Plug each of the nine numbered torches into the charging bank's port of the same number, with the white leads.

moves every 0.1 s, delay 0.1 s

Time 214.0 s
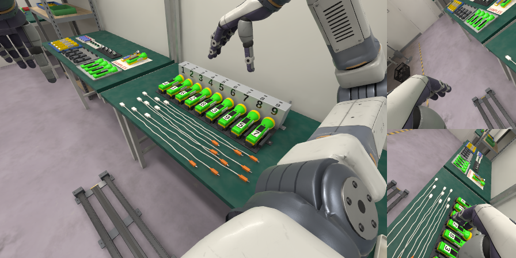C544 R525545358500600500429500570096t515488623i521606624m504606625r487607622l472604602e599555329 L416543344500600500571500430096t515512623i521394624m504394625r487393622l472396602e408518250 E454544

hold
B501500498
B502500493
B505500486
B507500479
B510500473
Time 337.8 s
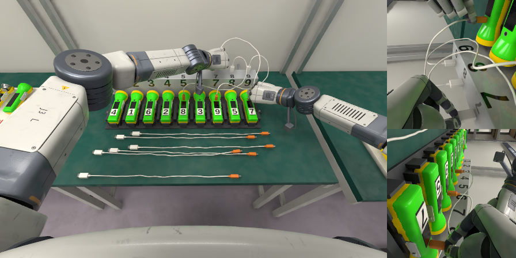C555 R563629385493558581401488500000t512544624i517552626m507545563r490543556l478542551e625577280 L527613413502562579401509495000t514460624i516446626m506455563r489457556l478458551e447559323 E500555

hold
hold
R502514502498499499500t505514495i503483493m500500501r500500501 L499513502498499501500t502487495i503515493m500500501r500500501l500500501
R501508502499499500500t504503498i501494497m500499505r500500503l501498502 L499506501499500501500t501496498i501505497m500502503l501502502
R500504502t504490500i499508499m500498508r500498507l500499504 L500502501500500500500t501507500i499494499m500500506r500502505l501501504
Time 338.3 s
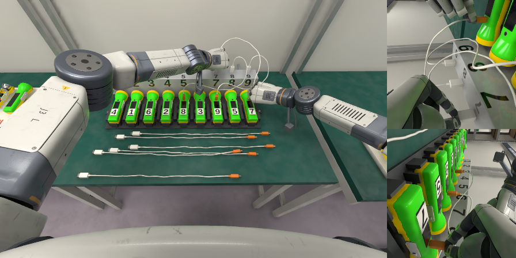C555 R564629385493558581401488499000t512544624i517552626m507545563r490543556l478542551e626578280 L527613413501562579401509495000t514460623i516446626m506455563r489457556l478458551e447560323 E500555

R500501500499500500500t503486501i498513500m500500506r500498508l501498505 L500499499t501511501i499491500m500501506r500503509l501502504
R501497496t504485501i498514500m499500506l500499504 L501497494t501513502i499490500
R501492489i499511500m499500504r500499503l500500502 L499491489500501500500t501511502i499491501m500500502
R502484478500499499500t500497500i499507499r500500502l500500502 L496485479499501501500t500503500i499497500m500500502r500500502l500500502
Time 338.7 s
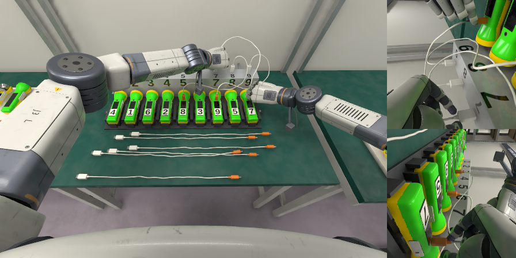C556 R563629382492559581401488499007t515532624i515563625m507544571r490541564l479539556e626576276 L526612410501562579401509495007t515468624i515438625m506456570r490460564l479460556e442561320 E500555

R501479470498497497500l501499502e517470485 L490480470498503502500m500500502l500500502
R500480470494493493500i500500499r500500501l501499503e514463492 L477484466495506505500t500498500i500501500m500500502
R498483478491490490500t500501500i500497501e507461503 L463491468491510509500m500500502l500500502e460459495
R497489485489488488500i500496501e500468511 L453499472488511512500m500500502e460468492
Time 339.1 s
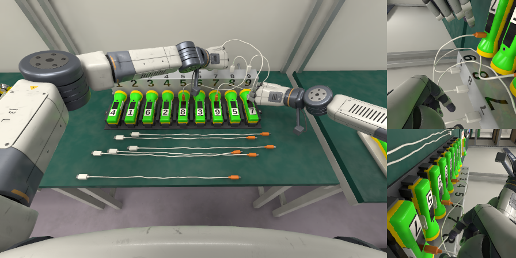C555 R563622373491561579400492495013t515528624i515569624m506543574r490541566l479539559e631567272 L523606400503564577400506499011t515472624i515434625m506456572r490460566l478460557e431557320 E500555

R496491489489488487500i500496501e496476514 L451502474487512512500t500501500m500500502e460483490
R497492490488488486500e497489508 L451504474487513512500t500501500l501500501e462495488
R497491489488488486500i500498500e493484515 L452502474488514512500i500499500e466497488
R497491489488487487500e491483517 L452502474487514512500l501501501
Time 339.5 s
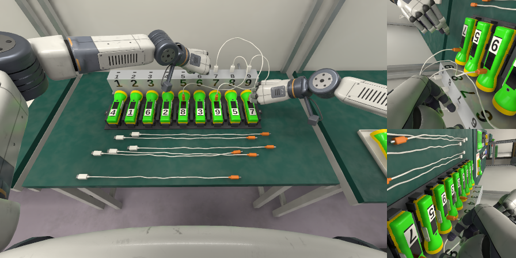C555 R562618367491573568402507480011t515529624i515566626m506543574r490540566l479539560e631557276 L504607389503575566401491514011t515472625i515435625m507457574r490460566l478460559e416548316 E500555

R496490490489487487500e489480520 L452502475487514512500t500501500
R496492490488488487500 L451503475487514513500
R495492490488488487500 L452504475487513513500
R495492490488488487500 L454502476487513513500
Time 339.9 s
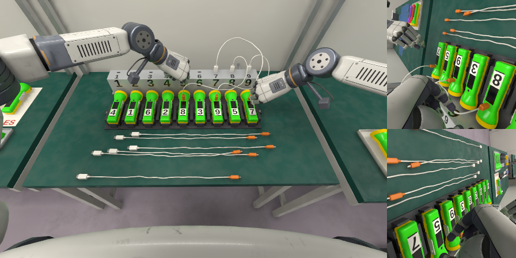C555 R561615362495584554410519462010t515529624i515565626m506543574r490540566l479539560e627550283 L486608379500585553408479534013t515473625i515434625m507456574r490460566l479461560e405547311 E500555

R495493490489487487500 L456503477488513512500e487494492
R495495490489488487500 L458504478488513512500e492492495
R495497491489488487500 L460505480487513513500
R496500492488488487500 L464506482487513513500
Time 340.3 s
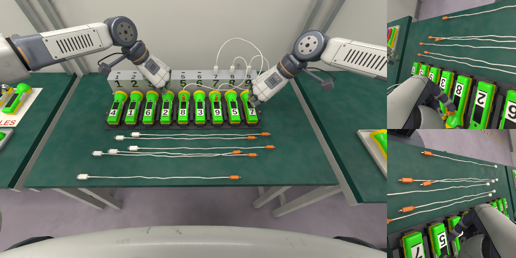C555 R559613358502591540422526444010t515529624i515565626m506543574r490540566l479539560e621546291 L468610369494592540420471553013t515473625i515434625m507456574r490460566l479461560e399546308 E500555

R496500493488487487500 L467506483487513513500t500501500i500499500
R496503494488487487500 L470507485488513512500
R496504495489488487500 L473508486488513513500
R497506495489488487500 L477509488488513513500e514496508
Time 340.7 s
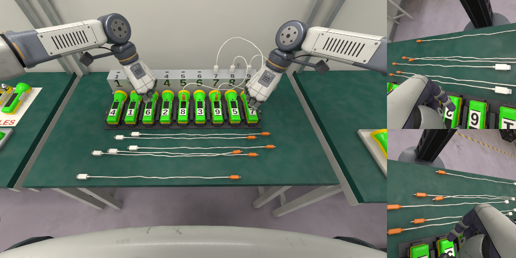C555 R558613354512596527438528427010t515529624i515565626m506543574r490540566l479539560e612543299 L454612362484595526436469571014t515473625i515433625m506456574r490460566l479461560e399545308 E500555

R497508495489488487500 L480509489488513513500e515499509
R497509496489488487500 L482509490488512512500e516502510
R496510496489488486500 L482510490488512512500e516503509
R496511496489487486500 L482511490488513513500
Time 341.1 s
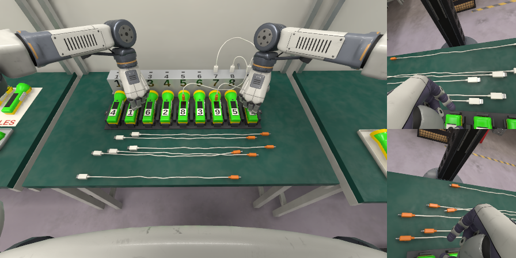C555 R557616352526595515455526414010t515529624i515565626m506543574r490540566l479539560e601543307 L445615357472595515455473585014t515474625i515433625m506456574r490460566l479461560e404545311 E500555

R497511496489487487500 L483510491488513513500
R497510497489488487500e466507515 L484509491488513513500
R497511496489488487500e464509515 L484511490488513513500
R496514496489488487500e464512513 L485514491488513512500
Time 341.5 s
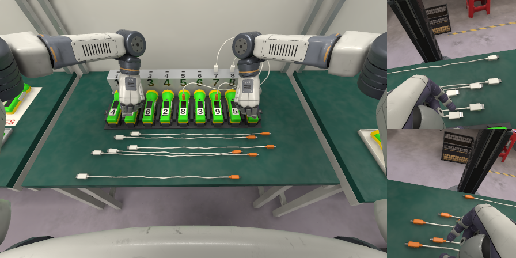C555 R557618350538592508472520406010t515529624i515565626m506543574r490540566l479539560e589546314 L439618353459591508472480594014t515474625i515433625m506456574r490460566l479461560e410546314 E500555

R496519496489488487500e464517510 L486519492489512512500
R497526498490489488500e464523508 L491525495490511511500
R498530499491490490500e467526505 L496531497491510510500
R499526500494493493500e474522503 L500526499493508507500
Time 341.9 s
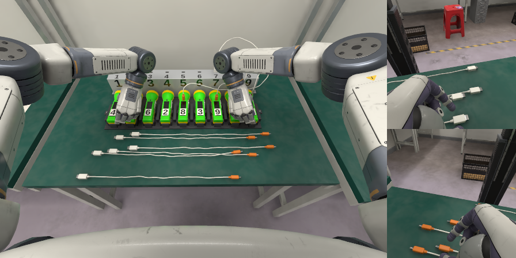C555 R556626348555584501492506400010t515529624i515565626m506543574r490540566l479539560e575552318 L432625350444583502493493600014t515474625i515433625m506456574r490460566l479461560e418552317 E500555

R500519500496495495500 L501519500496505505500
R500509500 L500509500
hold
L500500500500500500500
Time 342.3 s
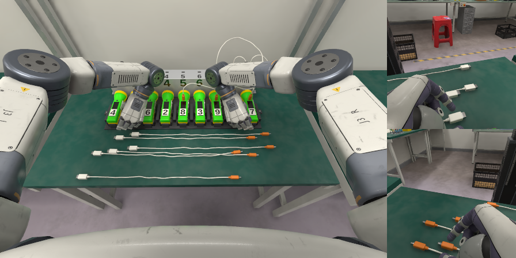C555 R556634348561579500500500400010t515529624i515565626m506543574r490540566l479539560e566559319 L432633349438579501501500600014t515474625i515433625m506456574r490460566l479461560e424558318 E500555

hold
hold
hold
hold
